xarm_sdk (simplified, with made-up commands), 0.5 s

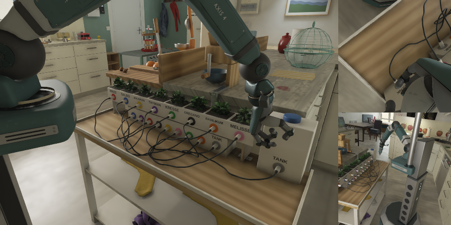R 664 -232 183, 55 -60 -58, -15 61 -78, 17, tips 17 24 106, 17 69 108, 7 43 74. Base. Camera 143 -571 504, 40 83 -39, 90 -44 -1
arm.set_servo_cartesian([664.4, -231.6, 182.8, -126.9, 14.1, -148.1])
arm.set_gripper_position(149)
arm.move_thumb(17.3, 24.5, 106.2)
arm.move_index(16.9, 69.5, 107.6)
arm.move_middle(6.6, 43.2, 73.6)
base.move(0.0, 0.0, 0.0)

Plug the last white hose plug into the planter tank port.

arm.set_servo_cartesian([629.6, -249.9, 210.7, -134.3, 24.6, -180.3])
arm.move_thumb(17.4, 24.5, 106.3)
arm.move_index(16.4, 69.8, 107.7)
arm.move_middle(6.6, 43.2, 74.2)
base.move(0.1, 0.0, 0.0)
